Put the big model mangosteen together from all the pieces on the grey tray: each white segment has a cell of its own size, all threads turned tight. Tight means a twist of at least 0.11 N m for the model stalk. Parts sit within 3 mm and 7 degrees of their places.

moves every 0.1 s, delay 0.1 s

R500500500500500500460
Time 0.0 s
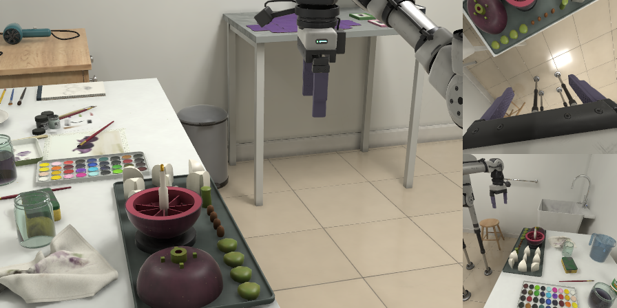C522 R530582499500600500495500600110e566543581

R496504500500498500460
R489509500500495500460
R479518500500488500500
R469527501500479500500
R462534501500471500460e473530496
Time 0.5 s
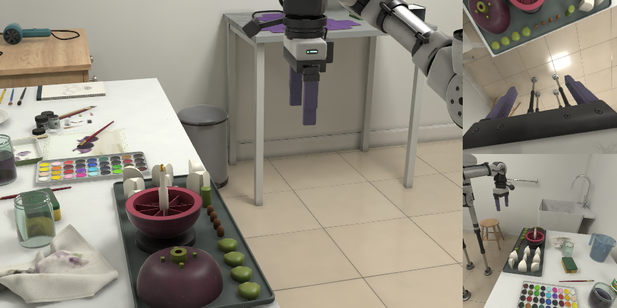C522 R524587499501600500482500598089e562546580

R458537501500466501460
R457539500500463501460e478524493
R457540500500463501469e481517491
R459538501500466501500e482518491
R463535501500471501500e483522492
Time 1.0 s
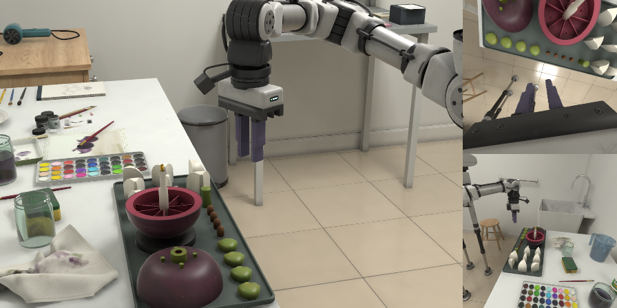C522 R502608499501600500428501569022e549560577

R472529501500479501500e487518493
R482522501500487502500
R490512500500493502500
R496505500
hold
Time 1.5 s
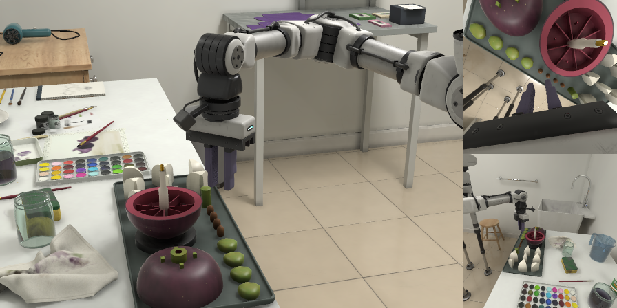C522 R491619499500600500411500546022e543569574

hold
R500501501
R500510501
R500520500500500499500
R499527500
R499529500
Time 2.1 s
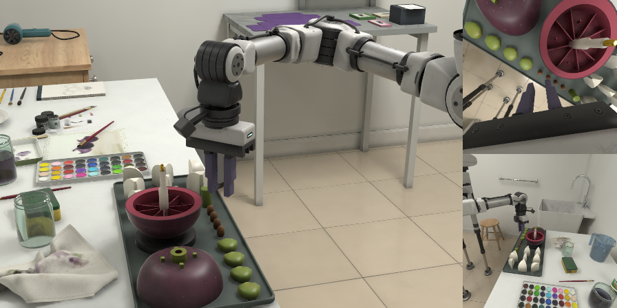C522 R491624499500600500411500546022e543572574

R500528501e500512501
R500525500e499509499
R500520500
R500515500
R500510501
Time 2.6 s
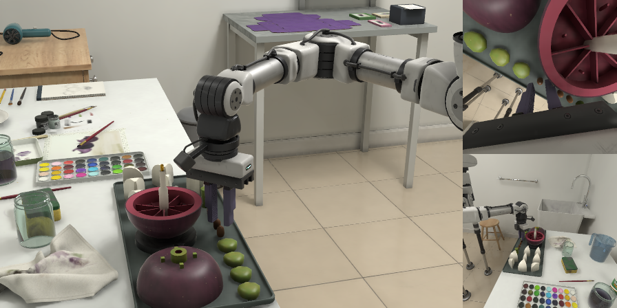C522 R491638499500600500411500546022e543578574

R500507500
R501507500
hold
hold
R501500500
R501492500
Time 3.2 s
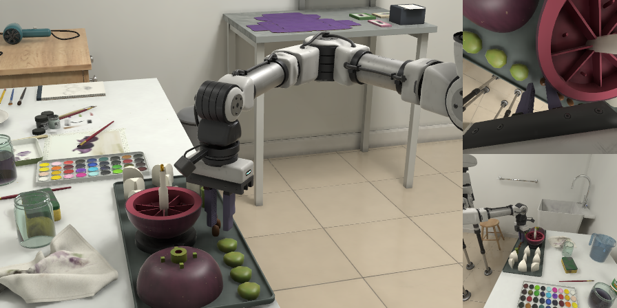C522 R490639499499600500411499546022e543579574

R501483499
R501476499
R500475500
R500476501e500484498
R500482500e500486498
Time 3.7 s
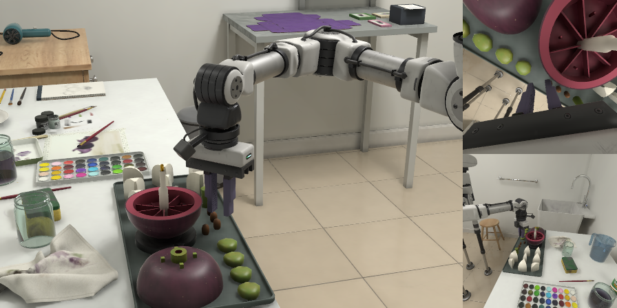C522 R491630499500600500411500546022e543576574

R500487500e500493499
R500494500
hold
hold
R498499504497503502500
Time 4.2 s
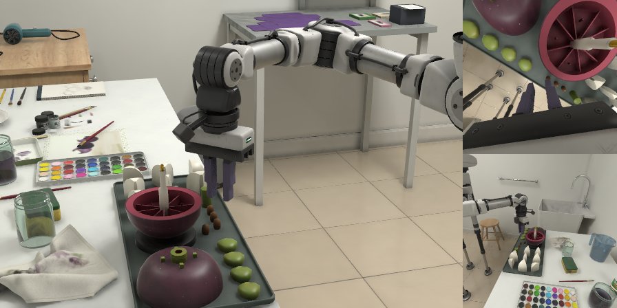C522 R491624499500600500411500546022e543572574

R497497509492506505500
R496496513487510508500
R495498514485512510500
R495502511487511510500
R497505507490508508500
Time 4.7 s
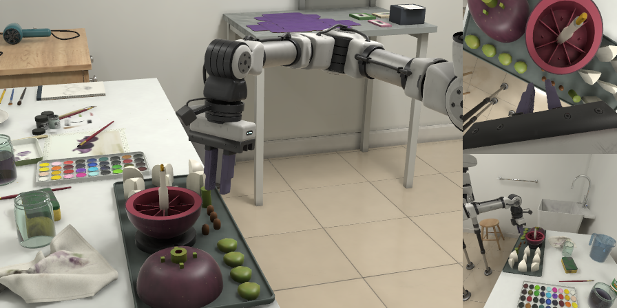C522 R489623504489598485418500557022e553578583

R498504503
R499501501498501501500
hold
R500500500
R500503500500500500497
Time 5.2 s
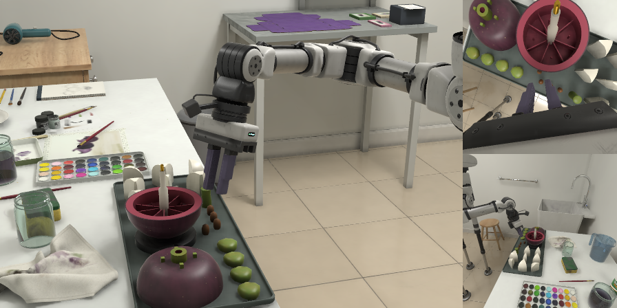C522 R488625506481595476422500563022e559584586

R497515496e498503499
R494527493
R493530492
R495527494
R496520495
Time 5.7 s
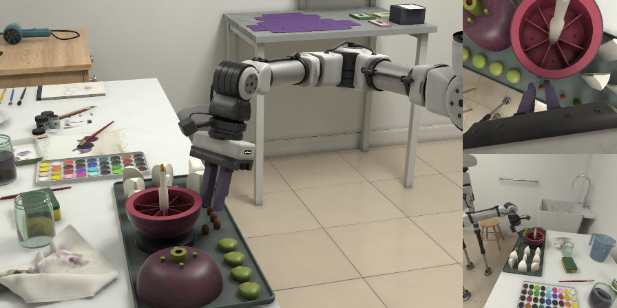C522 R486634504481595476422500563019e558588585

R497515496
R497511497
R498507499
R499503500
R500501500
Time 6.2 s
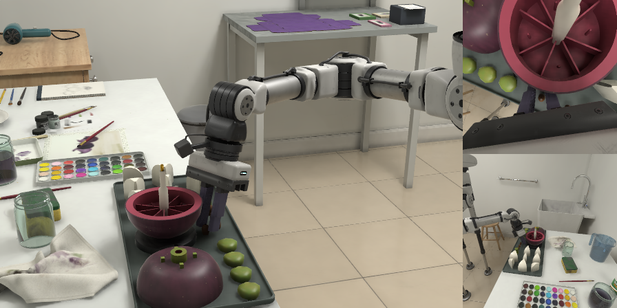C522 R484642502481595476422500563019e556592584

hold
hold
R500500500500500500496
hold
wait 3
R500500500500500500496
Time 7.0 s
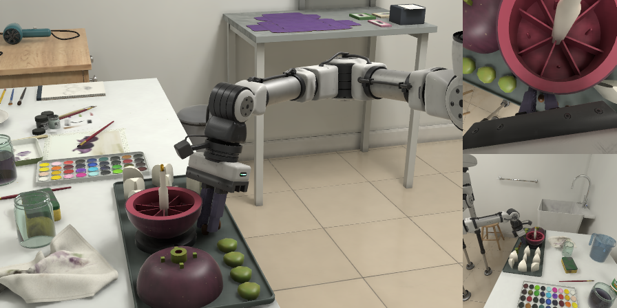C522 R484642502481595476422500563015e556592584

hold
hold
R501496501500505500500
R502489504500512500497e503491503
R503480507500524500497e503482504
R503473511500536500497
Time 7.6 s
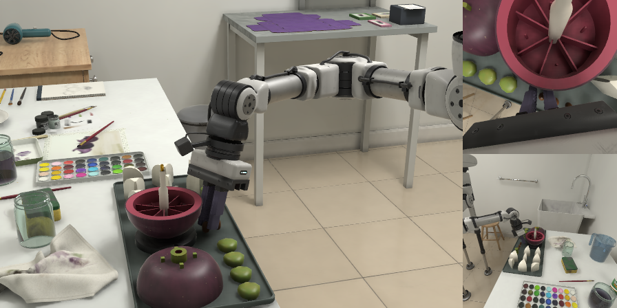C522 R485640502479595478428500569013e556591584

R502470514500545500497
R501469517500550500497
R498475520500552500497e492476495
R493483524500552500497e489478492
R489495525500552500497e486485490
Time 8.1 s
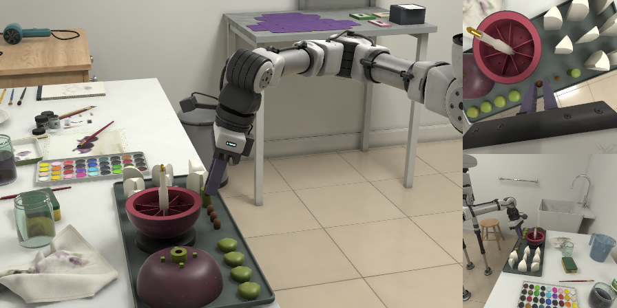C522 R485625510469595500500500600013e556579584

R486509523500553500497e481495486
R485517520501551500497e479500485
R486523516500547500497e479509485
R489523511500538500497e483511487
R493521507500527500497
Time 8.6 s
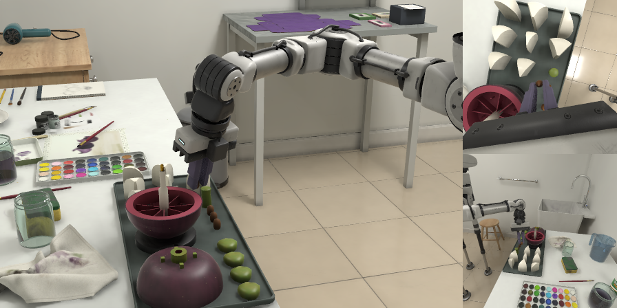C522 R478629522482595525580499559013e546577577

R496513504500516500497
R498505501500507500506
hold
hold
hold
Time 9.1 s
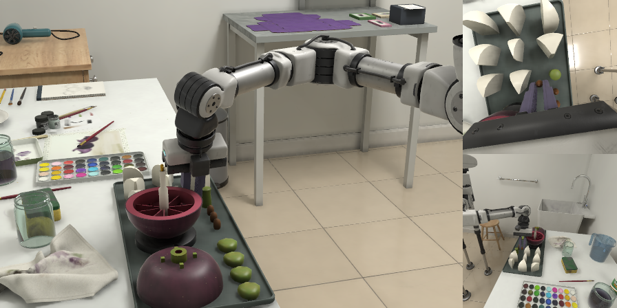C522 R476636523490595529594499535013e543581574

R500506501e500499502
R500512501500500501500
R500513500
R500511499
R500507500
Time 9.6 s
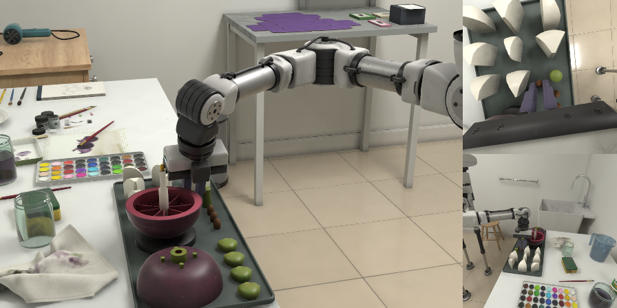C522 R476640524489595529594500535013e543582575

R500505500
hold
hold
hold
R500500500500500500510
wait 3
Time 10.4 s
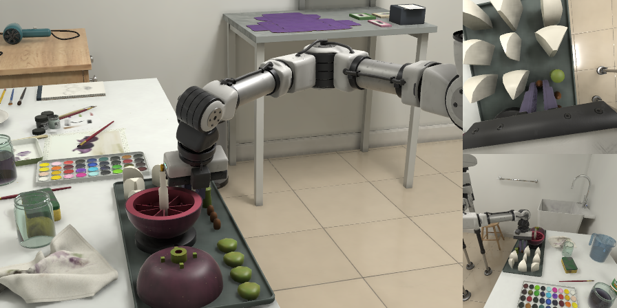C522 R476642524489595529594500535013e543583575

hold
hold
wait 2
R501494498498498499500
R503486495496496498500
R507475492491493496500
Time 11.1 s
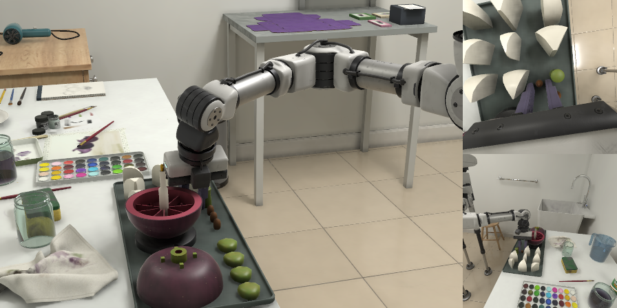C522 R476641523489595528593500536023e543583575

R510468491486490494500e511494510
R514468494485489493500e513495512
R516472496487490493500e513498511
R515483499490493494500e510501508
R511494501494496496500
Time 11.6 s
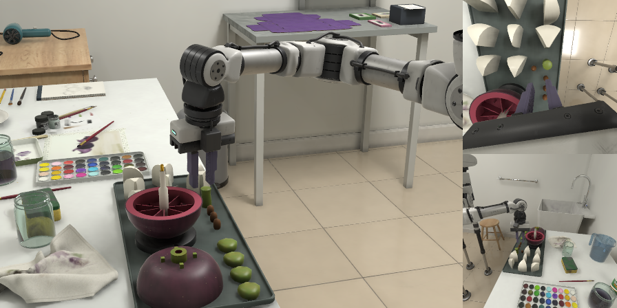C522 R482626520497600506586500551023e549581579

R506500501
hold
R500500500500500500500
hold
R500502500
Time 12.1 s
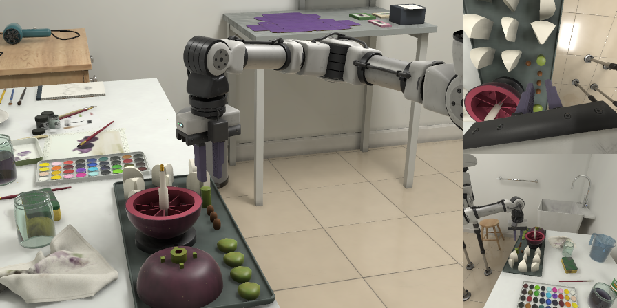C522 R485625520500600501584500554023e551582581

R500513500
R500525500
R500528500
R500525500
R500520500
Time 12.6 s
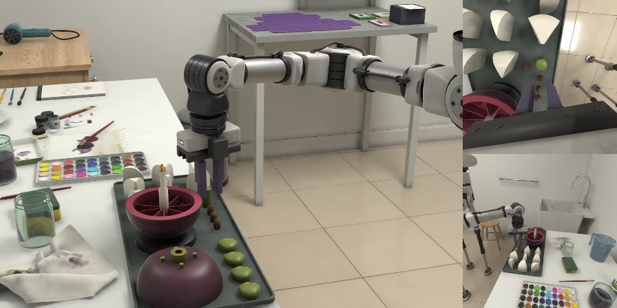C522 R485634520500600501584499554023e551587581

R500516500
R500511500e503503502
R500507501
R500503501
hold
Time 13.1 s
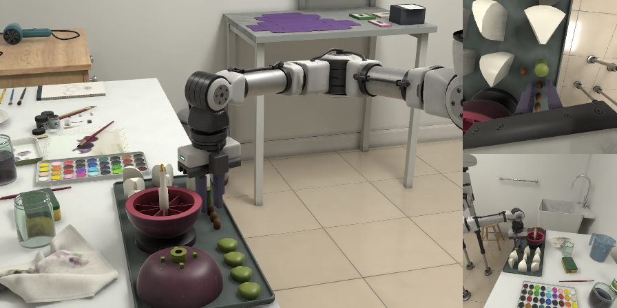C522 R485641520500600501584499554023e552590581

hold
hold
R500500499500500500496
hold
hold
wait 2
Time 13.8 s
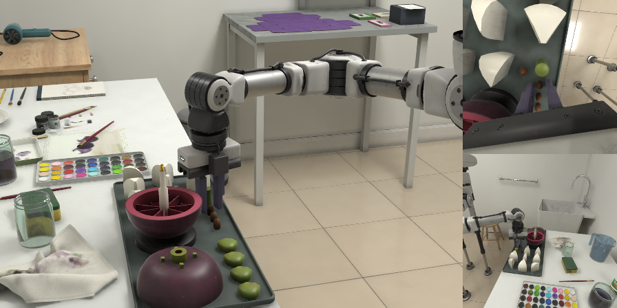C522 R485641520500600501584499554020e552590581

R500500500500500500496
hold
R500500500500500500496
hold
R500500500500500500497
